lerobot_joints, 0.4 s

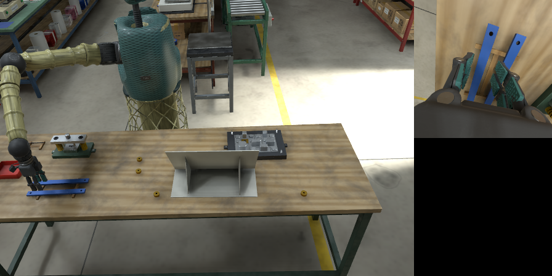R joints 118 51 37 82 114 64 110, 815 -520 89, 0 1 -100, -100 7 0, 48. Torso joints 697. Base. Camera 2016 264 1276, -77 3 -64, 9 99 -5
{"j1.pos": 118.0, "j2.pos": 51.2, "j3.pos": 36.6, "j4.pos": 81.5, "j5.pos": 114.3, "j6.pos": 63.7, "j7.pos": 110.4, "grip.pos": 43, "t1.pos": 696.9, "forward.pos": 0.0, "left.pos": 0.0, "turn_left.pos": 0.0}

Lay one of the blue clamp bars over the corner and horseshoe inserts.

{"j1.pos": 117.6, "j2.pos": 49.9, "j3.pos": 36.5, "j4.pos": 82.9, "j5.pos": 113.8, "j6.pos": 62.5, "j7.pos": 113.0, "grip.pos": 43, "t1.pos": 696.9, "forward.pos": 0.1, "left.pos": 0.0, "turn_left.pos": 0.0}
